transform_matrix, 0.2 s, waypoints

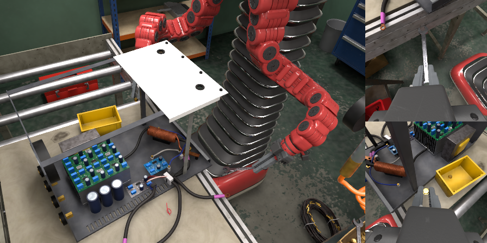R 546 28 138, 44 52 -73, 76 -65 -1, 12. L 264 455 24, 54 -24 -81, -41 -91 -1, 9. Camera 856 863 916, -37 -59 -72, -87 48 6
right matrix: 0.480 0.760 0.438 0.546 0.553 -0.650 0.521 0.028 0.681 -0.008 -0.732 0.138; gripper: 0.012
left matrix: 0.732 -0.415 0.540 0.264 -0.337 -0.910 -0.242 0.455 0.592 -0.005 -0.806 0.024; gripper: 0.009

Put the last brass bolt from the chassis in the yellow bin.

right matrix: 0.583 0.616 0.530 0.583 0.450 -0.788 0.421 0.022 0.677 -0.007 -0.736 0.132; gripper: 0.000
left matrix: 0.731 -0.417 0.541 0.264 -0.338 -0.909 -0.244 0.455 0.593 -0.005 -0.805 0.024; gripper: 0.000
